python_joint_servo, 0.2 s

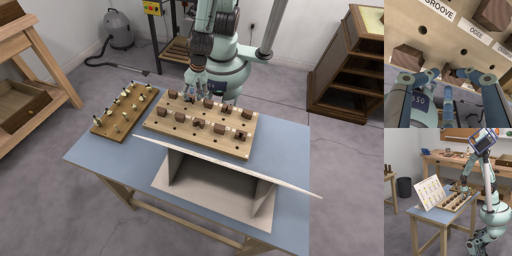R joints 0 5 142 -18 25 108, 265 -34 40, -2 -13 -99, -3 -99 13, 37, tips 0 -26 146, 23 13 147, -23 13 147. Torso joints 215. Base. Camera 845 191 612, -57 -23 -79, -36 93 -1
arm.servo_j([0.003, 0.082, 2.472, -0.311, 0.445, 1.885])
arm.gripper.move(0.037)
arm.move_thumb(0.000, -0.026, 0.146)
arm.move_index(0.023, 0.013, 0.147)
arm.move_middle(-0.023, 0.013, 0.147)
torso.move(0.215)
base.move(0.000, 0.000, 0.000)

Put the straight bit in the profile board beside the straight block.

arm.servo_j([0.004, 0.025, 2.457, -0.270, 0.515, 1.839])
arm.gripper.move(0.035)
arm.move_thumb(0.000, -0.024, 0.146)
arm.move_index(0.021, 0.012, 0.147)
arm.move_middle(-0.021, 0.012, 0.147)
